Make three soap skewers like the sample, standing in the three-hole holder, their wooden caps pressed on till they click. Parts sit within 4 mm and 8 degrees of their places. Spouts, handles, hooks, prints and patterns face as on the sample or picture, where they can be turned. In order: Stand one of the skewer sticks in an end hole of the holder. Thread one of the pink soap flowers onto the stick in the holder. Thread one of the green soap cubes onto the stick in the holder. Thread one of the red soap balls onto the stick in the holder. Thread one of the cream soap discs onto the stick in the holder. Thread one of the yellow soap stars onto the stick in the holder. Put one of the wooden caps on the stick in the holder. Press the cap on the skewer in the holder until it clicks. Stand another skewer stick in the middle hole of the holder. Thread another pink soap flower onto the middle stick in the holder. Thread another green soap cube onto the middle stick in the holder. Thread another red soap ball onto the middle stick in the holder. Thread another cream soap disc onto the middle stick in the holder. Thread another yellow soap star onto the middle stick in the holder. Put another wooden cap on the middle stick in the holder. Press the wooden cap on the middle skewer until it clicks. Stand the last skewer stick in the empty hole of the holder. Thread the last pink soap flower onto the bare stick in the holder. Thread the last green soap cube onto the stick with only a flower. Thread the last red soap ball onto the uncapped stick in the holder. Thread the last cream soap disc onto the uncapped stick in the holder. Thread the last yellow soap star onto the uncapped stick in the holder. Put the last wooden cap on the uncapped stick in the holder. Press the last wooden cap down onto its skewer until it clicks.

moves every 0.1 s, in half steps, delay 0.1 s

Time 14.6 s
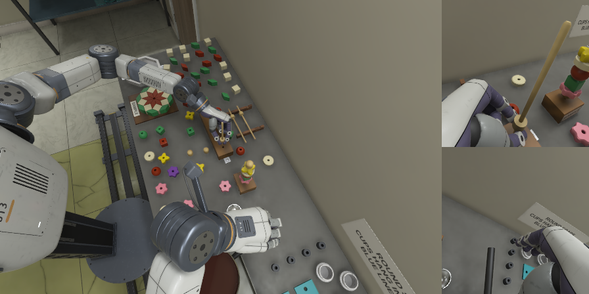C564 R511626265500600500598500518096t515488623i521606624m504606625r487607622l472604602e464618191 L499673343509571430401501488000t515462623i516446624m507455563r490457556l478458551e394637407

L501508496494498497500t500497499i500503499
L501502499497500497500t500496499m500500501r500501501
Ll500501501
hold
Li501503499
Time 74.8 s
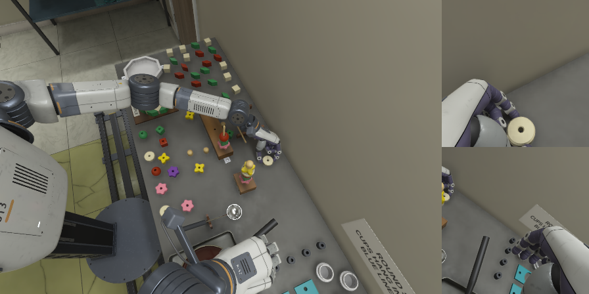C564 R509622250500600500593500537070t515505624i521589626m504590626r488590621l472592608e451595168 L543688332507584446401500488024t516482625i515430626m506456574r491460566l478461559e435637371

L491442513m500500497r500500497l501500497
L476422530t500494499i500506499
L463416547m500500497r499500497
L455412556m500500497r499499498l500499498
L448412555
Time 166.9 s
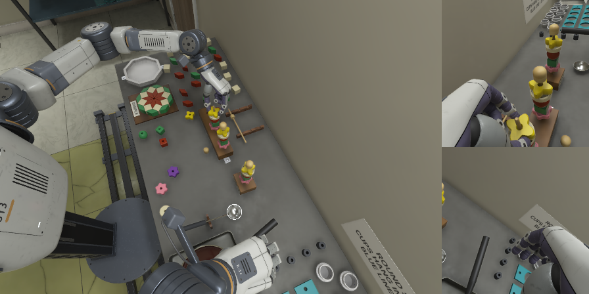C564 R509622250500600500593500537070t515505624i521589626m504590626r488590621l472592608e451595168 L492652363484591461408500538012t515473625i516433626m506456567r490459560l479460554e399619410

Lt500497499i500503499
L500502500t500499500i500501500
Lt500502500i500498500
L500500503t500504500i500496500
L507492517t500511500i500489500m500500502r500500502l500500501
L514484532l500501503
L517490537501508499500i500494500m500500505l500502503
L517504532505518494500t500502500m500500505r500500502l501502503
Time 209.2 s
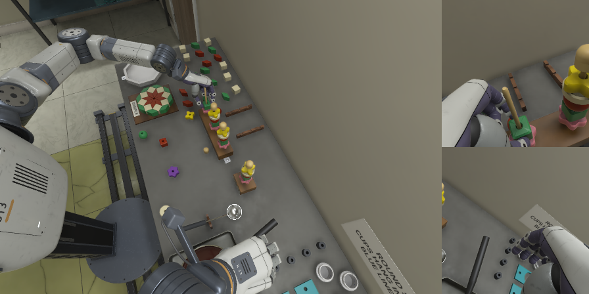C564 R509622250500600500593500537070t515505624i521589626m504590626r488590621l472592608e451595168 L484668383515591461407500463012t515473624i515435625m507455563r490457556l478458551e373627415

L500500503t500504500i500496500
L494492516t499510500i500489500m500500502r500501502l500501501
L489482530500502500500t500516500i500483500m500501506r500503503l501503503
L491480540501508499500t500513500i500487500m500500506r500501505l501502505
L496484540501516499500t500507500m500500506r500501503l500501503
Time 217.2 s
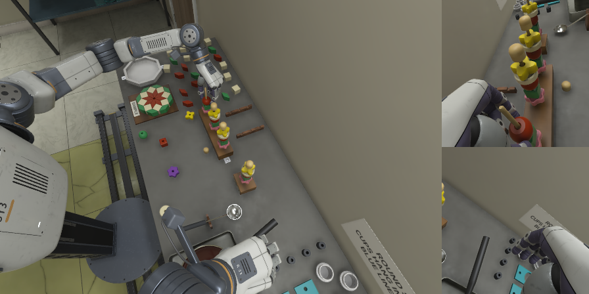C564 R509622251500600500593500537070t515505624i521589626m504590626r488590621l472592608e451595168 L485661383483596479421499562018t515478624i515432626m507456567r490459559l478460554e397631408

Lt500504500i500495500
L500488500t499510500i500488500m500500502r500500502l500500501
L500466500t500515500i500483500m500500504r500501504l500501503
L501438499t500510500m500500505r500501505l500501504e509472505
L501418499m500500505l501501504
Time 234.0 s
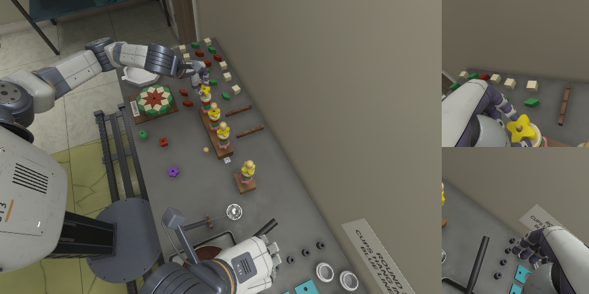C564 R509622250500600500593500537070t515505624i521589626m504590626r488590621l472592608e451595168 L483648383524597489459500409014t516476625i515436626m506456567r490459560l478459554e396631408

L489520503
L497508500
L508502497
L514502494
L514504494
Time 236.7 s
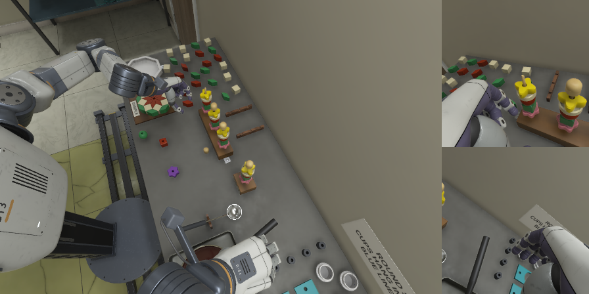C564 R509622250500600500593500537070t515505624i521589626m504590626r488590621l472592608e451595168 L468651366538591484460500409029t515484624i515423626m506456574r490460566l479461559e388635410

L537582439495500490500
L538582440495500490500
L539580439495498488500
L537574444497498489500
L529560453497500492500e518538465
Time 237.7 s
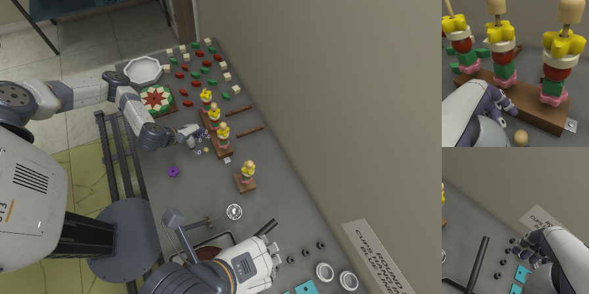C564 R509622251500600500593500537070t515505624i521589626m504590626r488590621l472592608e451595168 L482680343550584479461500408029t515484624i515423626m506456574r490460566l478461559e397656394

L500512500t500495500i500507500
L500524500
L500530500t500495500i500507500
L500530500t500496500i500507500
L500524500t499496500i500507500
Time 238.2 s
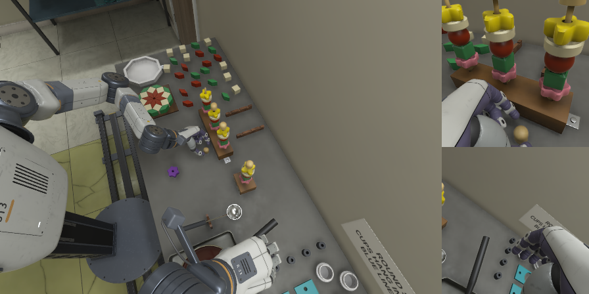C564 R509622251500600500593500537070t515505624i521589626m504590626r488590621l472592608e451595168 L482684343550584479461500408021t515479624i515429626m506456574r490460566l478461559e396657394

L500518500t499496500i500508500
L500512500t500495500i501508500
Lt500495500i501508500
Lt500495500i501508500
Lt500498499i501504498m500500499l501500500
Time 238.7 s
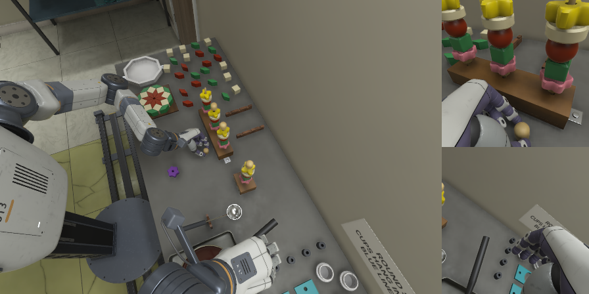C564 R509622250500600500593500537070t515505624i521589626m504590626r488590621l472592608e451595168 L482688343550584479461500408011t515474625i516440627m506456574r490460566l478461559e395658393

Lr500499499l501500499
L500498500i500503498m500500498r500499498
L499478501
L499452504500502500500e511480512
L493424520500508500500e500460533
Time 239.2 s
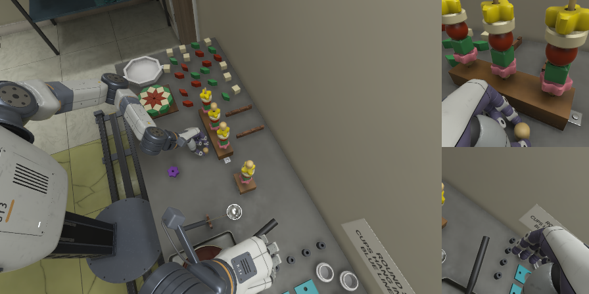C564 R509622251500600500593500537070t515505624i521589626m504590626r488590621l472592608e451595168 L482685343550584478460500408011t515475624i516441626m506456572r490459564l479461558e395658393

L485406535500514500500e484442550
L478396548500518500500
L477394549500522500500
L477394549500522500500
L478396551500522500500
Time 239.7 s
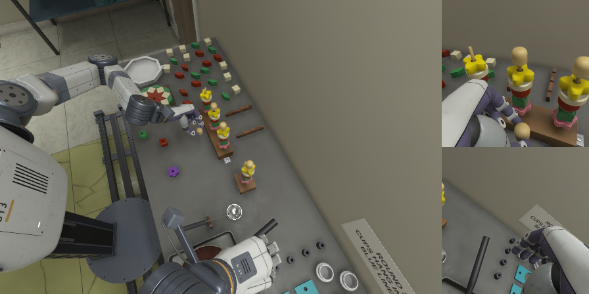C564 R509622251500600500593500537070t515505624i521589626m504590626r488590621l472592608e451595168 L478661353547584472448500415011t515475624i516441626m506456572r490459564l479461558e391644405

L482398556500522500500e437412548
L485404562500524500500e429406543
L497424578499526501500
L509446594499528501500
L524474605499528499500
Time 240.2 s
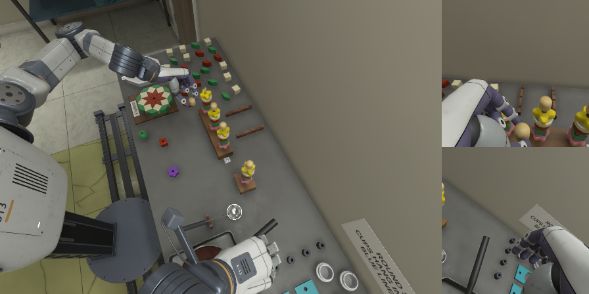C564 R509622250500600500593500537070t515505624i521589626m504590626r488590621l472592608e451595168 L474639369539584463431500427011t515475624i516441626m506456572r490459564l479461558e375622416

L532500605499524499500
L533516586499518499500
L526518558501512499500
L513512528
L503504508
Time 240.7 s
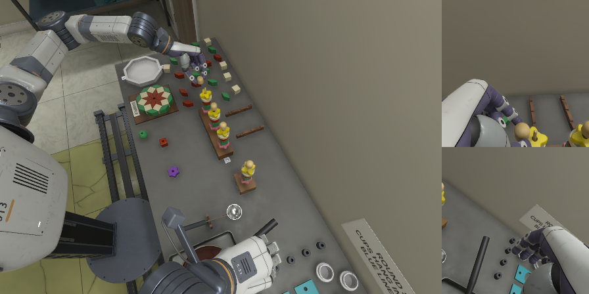C564 R509622251500600500593500537070t515505624i521589626m504590626r488590621l472592608e451595168 L481639389533584456420500440011t515475624i516441626m506456572r490459564l479461558e366615417

hold
hold
hold
L509502487499500501500
L517504475497500503500
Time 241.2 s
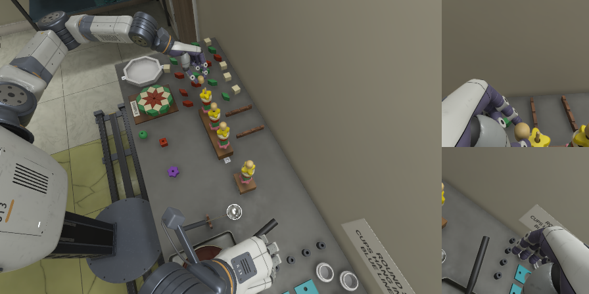C564 R509622251500600500593500537070t515505624i521589626m504590626r488590621l472592608e451595168 L481639389533584457420500440011t515475624i516441626m506456572r490459564l479461558e366615417

L520508472496500504500
L517512478
L508514488
L501512496
L499512499
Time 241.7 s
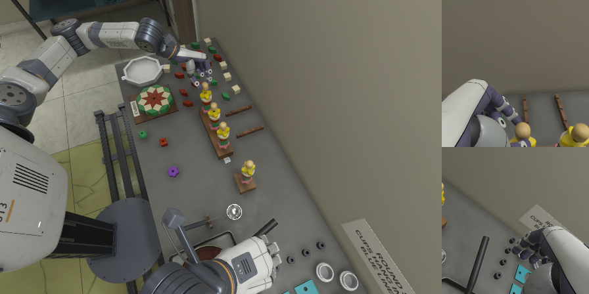C564 R509622250500600500593500537070t515505624i521589626m504590626r488590621l472592608e451595168 L484642384531584455420497440011t515475624i516441626m506456572r490459564l479461558e372620416

L500510500
L500508500
hold
hold
hold
Lt500498500i500501500
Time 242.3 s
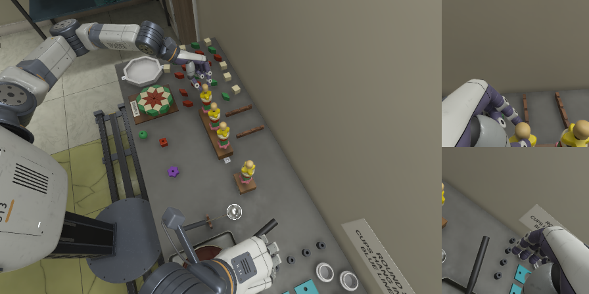C564 R509622251500600500593500537070t515505624i521589626m504590626r488590621l472592608e451595168 L484644384531584455420497440011t515475624i516441626m506456572r490459564l479461558e371620416

L500502500t500501500i500501500
Lt500502500i500498500
L500500500t500504500i500496500
L500486500t500505500i499489499m500500501r500500501
L500472500503500503500t500502500i499491499l500500501
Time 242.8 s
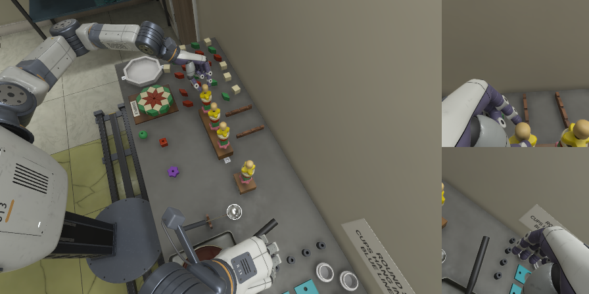C564 R509622251500600500593500537070t515505624i521589626m504590626r488590621l472592608e451595168 L484644384531584455420497440015t515478624i516438626m506456572r490459564l479461558e371620416

L500474497512500508500t500497500m500500502r500500501
L503484494519502515500r500500501l500500501
L504492493523502516500
L504492496525500517500
L503492494525500517500t500499500
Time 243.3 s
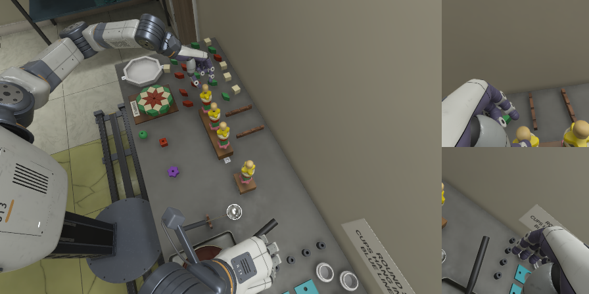C564 R509622250500600500593500537070t515505624i521589626m504590626r488590621l472592608e451595168 L484639384523591467420498440017t515476624i515431625m507456574r490460566l479461559e379622415

L501492493525500517500
L501494493525500517500
L503494494525500517500
L503494494525500517500
L503494494523500516500
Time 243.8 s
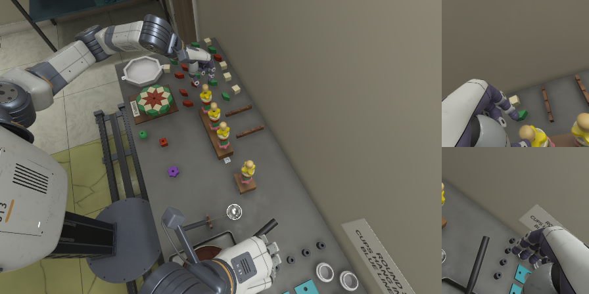C564 R509622250500600500593500537070t515505624i521589626m504590626r488590621l472592608e451595168 L484638383509599487420499440017t515475624i515431625m507456574r490460566l479461559e391623412

L503496494519502515500
L501496496513502509500
L499498499507500504500
L500500500
hold
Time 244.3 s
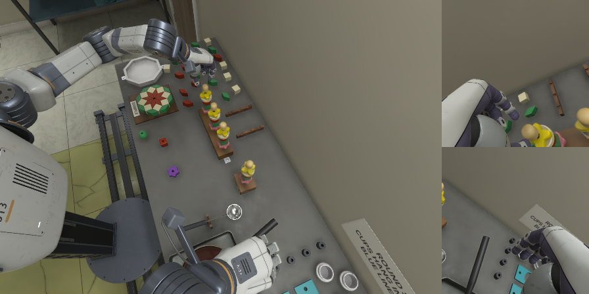C564 R509622250500600500593500537070t515505624i521589626m504590626r488590621l472592608e451595168 L484637383500600500420500440017t515475624i515431625m507456574r490460566l479461559e399622409

hold
L500500500
Lt500495500i500504500
L500502500
L501504501t500495500i500504500
L501504501t500496500i500504500
Lt499496500i500504500
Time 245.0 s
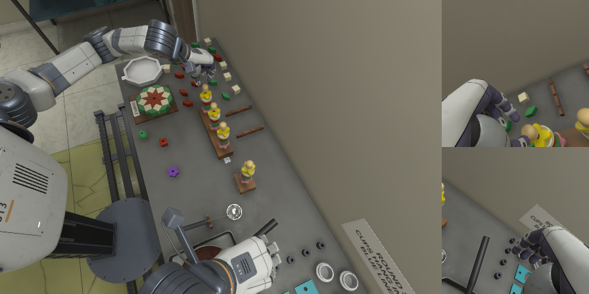C564 R509622251500600500593500537070t515505624i521589626m504590626r488590621l472592608e451595168 L484637383500600500420500440009t515470624i515435625m507456574r490460566l479461559e399622409

L500502500t500496500i501504500
L501502499t500496500i501504500
Lt500496500i500504500
L500502500t500496500i500504500
L500502500t500496500i500504500
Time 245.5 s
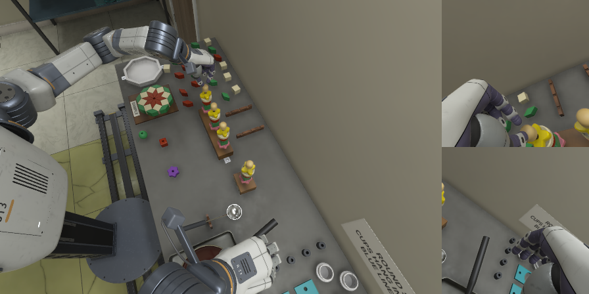C564 R509622250500600500593500537070t515505624i521589626m504590626r488590621l472592608e451595168 L485638383500600500420500440001t515464624i516441625m507456574r490460566l479461559e400622409

L500502500t500496500i501504500
Lt500496500i501504500
L500504500t500496500i501504500
L500506500t500497500i500504500
L500508500t500495499i500504499
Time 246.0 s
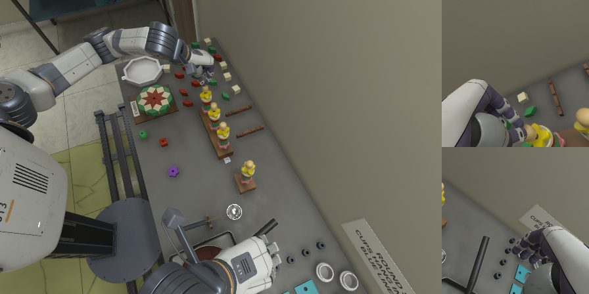C564 R509622250500600500593500537070t515505624i521589626m504590626r488590621l472592608e451595168 L485638383500600500420500440000t515459625i517446626m506456574r490460566l479461559e399623409

L500508500t500490497i501509497m500500497r500500498l500500498
L500512500t500492498i501507498r500500497
L499514501t501489496i502511496m500500497l501500497
L499518501500500503500t501488495i502513495m500500497r500500497
L501522501m500500497r500500497l501499498
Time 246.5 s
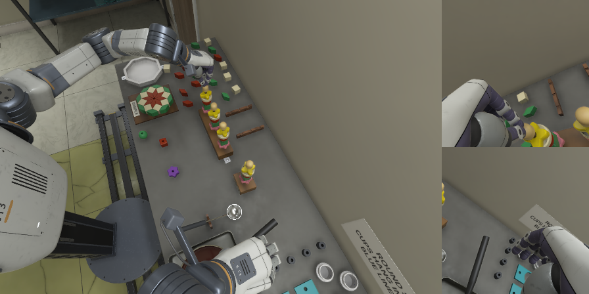C564 R509622250500600500593500537070t515505624i521589626m504590626r488590621l472592608e451595168 L484639383501600500420501440000t514457625i516446626m507456571r491460563l479461557e399623409

L501526501m500500497l500500498
L501528501m500500497r499500497l500500498
L500530500m500500497l500500498
L501530501m500500497r500499497l500499498
L501526501t502488496m500500497l500499498
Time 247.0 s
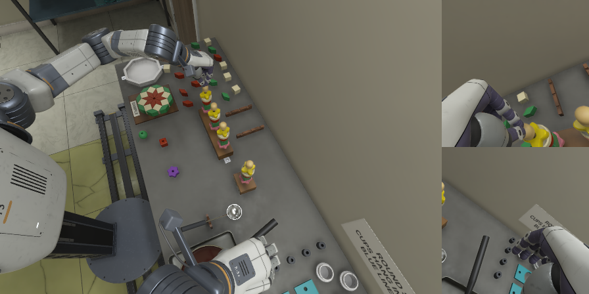C564 R508622250500600500593500537070t515505624i521589626m504590626r488590621l472592608e451595168 L484639382501600500420501440000t514457624i516446626m507456566r490460559l479460554e399623409

L503520503r500499498
L501514501
L501512501m500499499r499499499l500499499
L501508501
L501506501r500498499e497494503
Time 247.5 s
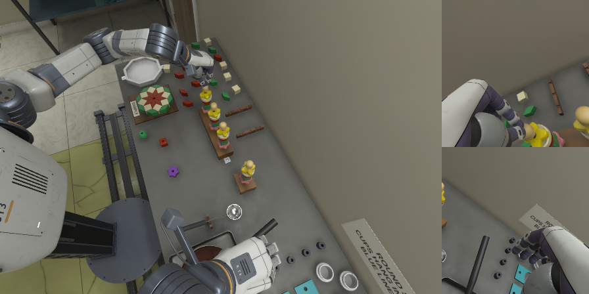C564 R509622250500600500593500537070t515505624i521589626m504590626r488590621l472592608e451595168 L484639383500600500420500440000t514457624i516447626m507456563r490459557l478459552e399623409

L501504501
L501500501
L501494499
L501486499
L500476500
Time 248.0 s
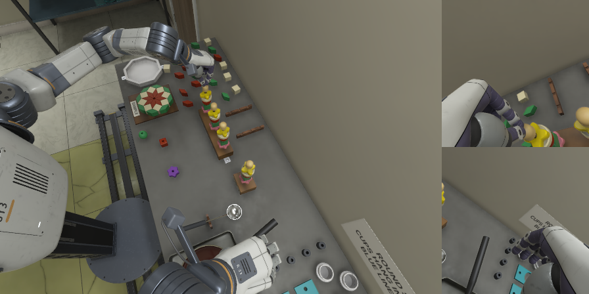C564 R509622251500600500593500537070t515505624i521589626m504590626r488590621l472592608e451595168 L485639383499600500420500440000t514457624i516447626m507455563r490457556l478458551e399622409

L499468501
L500470500
hold
hold
hold
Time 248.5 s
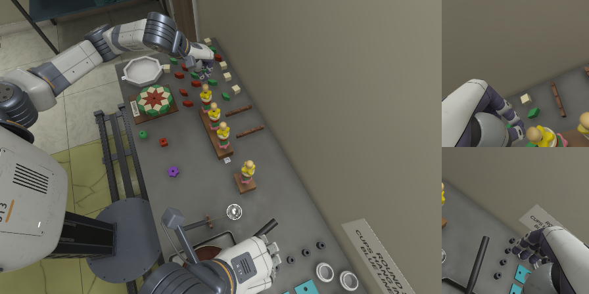C564 R509622250500600500593500537070t515505624i521589626m504590626r488590621l472592608e451595168 L485633383500600500420500440000t514457624i516447626m507455563r490457556l478458551e401620409

L499506501494500495500
L497510503490500491500t501497498i501504498m500500502r500501502l500501501
L497512503490500493500t501512500i500490500m500501507r500501504l501501503
L499512501t500522500i499479500m500501506r500503507l501502507
L501514501499500499500t500521500m500501508r500502508l500501505
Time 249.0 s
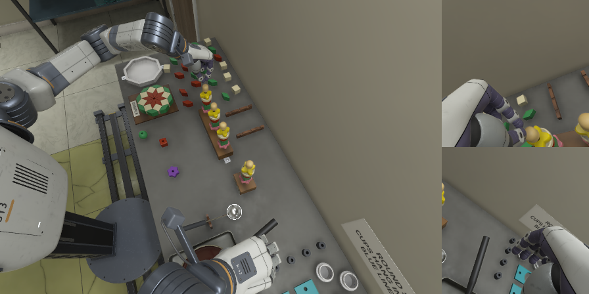C564 R509622251500600500593500537070t515505624i521589626m504590626r488590621l472592608e451595168 L484635383504600494420500440000t515462624i517443625m507456568r490458559l479460553e398621410

L501514501t500513500r500501505
L499512501l500500502
L499514501t500501500r500500501
L499514501494500495500i500501500m500500501
L499514501488500492500l501500501
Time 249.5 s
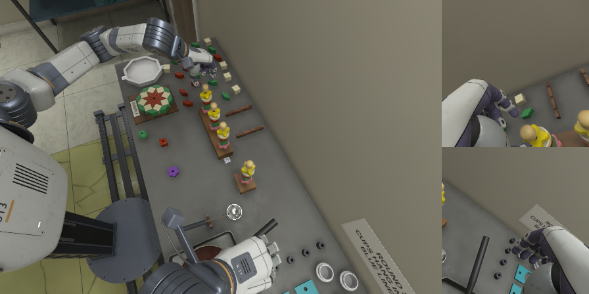C564 R509622250500600500593500537070t515505624i521589626m504590626r488590621l472592608e451595168 L484638383504600494420500440023t515480624i515426626m507457574r490460565l478461559e396622411

L499516501490500493500t500499500
L499518501
hold
L500504500
hold
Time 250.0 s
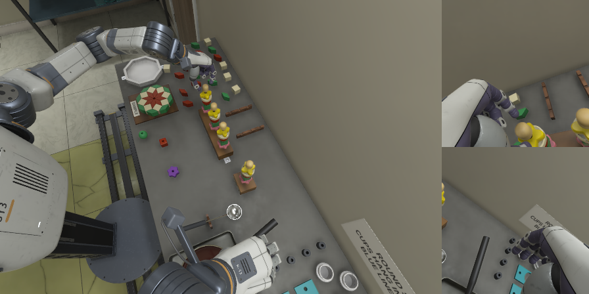C564 R509622250500600500593500537070t515505624i521589626m504590626r488590621l472592608e451595168 L484641383508599488420500440022t515479624i515427626m507457574r490460566l479461559e392624412

hold
L500510500t500496500i500505500
L500516500
L500514500t500496500i500505500
L500506500t500496500i500506500
L500502500501500499500
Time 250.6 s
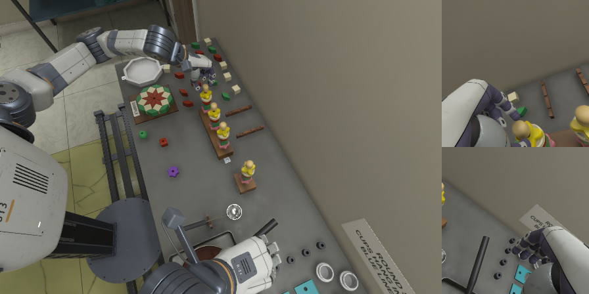C564 R509622251500600500593500537070t515505624i521589626m504590626r488590621l472592608e451595168 L484644383508599488420499440015t515475624i516432626m507457574r490460566l479461559e391624412

L500500500t500496500i500506500
Lt500496500i500506500
Lt500501500i500502499
Lt500500499i500502499m500500499
L499500499i500501499r500500499l500500499
L495500493t500498500m500500498
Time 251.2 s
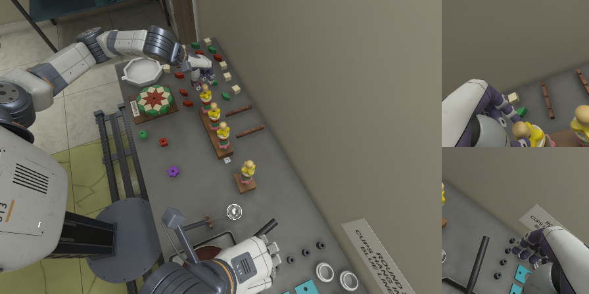C564 R509622251500600500593500537070t515505624i521589626m504590626r488590621l472592608e451595168 L484644383509599489420500440010t515473625i515438626m507457574r490460566l479461559e391625412

L491500489
L489500485
L491500483
hold
hold
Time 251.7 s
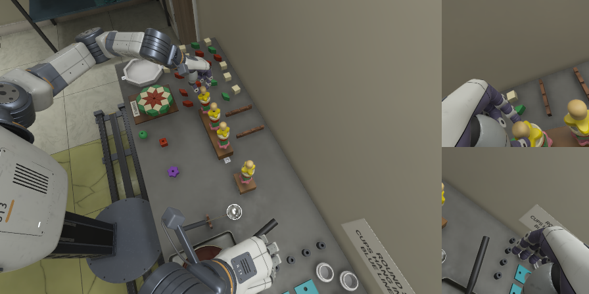C564 R509622250500600500593500537070t515505624i521589626m504590626r488590621l472592608e451595168 L482644380509599489420500440010t515473625i515438625m507456572r490460565l479461558e391625412

L503500506
L505500512
L507500517
L505500515
L505500510
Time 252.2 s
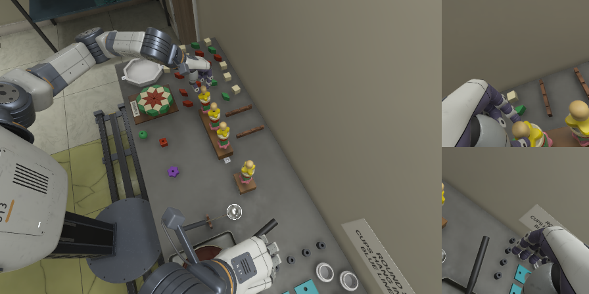C564 R509622250500600500593500537070t515505624i521589626m504590626r488590621l472592608e451595168 L483644381509599489420500440010t515473625i515438625m507456572r490460565l479461558e391625412

hold
hold
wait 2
L501500501
hold
L501500501
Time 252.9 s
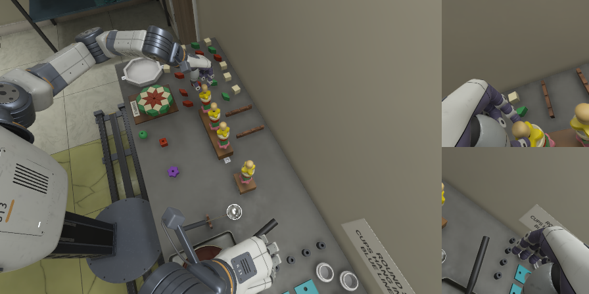C564 R509622250500600500593500537070t515505624i521589626m504590626r488590621l472592608e451595168 L484644383509599489420500440010t515473625i515438625m507456572r490460565l479461558e391625412

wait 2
L500502500t500499500
Lt500499500i500501500
Lt500502500i500498500
L500498500t500505500i500495500
L500486500t500509500i500489500
L500472500t500505500i500491500m500500501r500500501l500500501
L500464500
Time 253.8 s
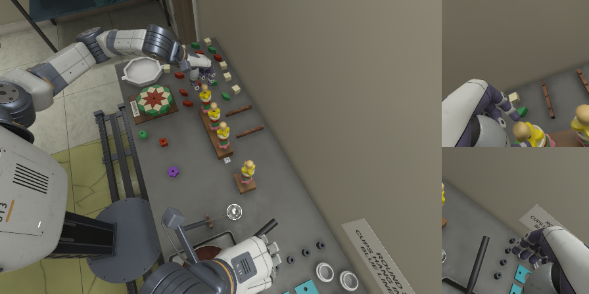C564 R509622251500600500593500537070t515505624i521589626m504590626r488590621l472592608e451595168 L484642383509599489420500440021t515479625i515430625m507456572r490460565l479461558e391624412

L500468500t500499500m500500502
L500480500
hold
hold
hold
L487488494501500499500t500508500i500492500
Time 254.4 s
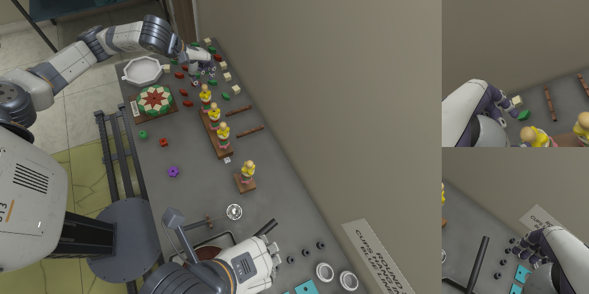C564 R509622251500600500593500537070t515505624i521589626m504590626r488590621l472592608e451595168 L484637383509599489420500440022t515479625i515427625m507457574r490460566l479461559e393623412

L470472486504500496500
L449454478505500491500e472474513
L435442474508500488500
L426436468508500488500
L426436466509500490500
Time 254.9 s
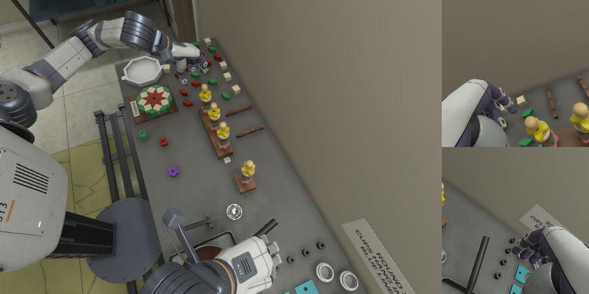C564 R509622251500600500593500537070t515505624i521589626m504590626r488590621l472592608e451595168 L475629380514599493420507440033t515487625i515419625m507456574r490460566l479461559e388619414

L429436468509500490500
L433440469509500490500
L446454476505500491500
L462468485504500496500
L481484494501500499500
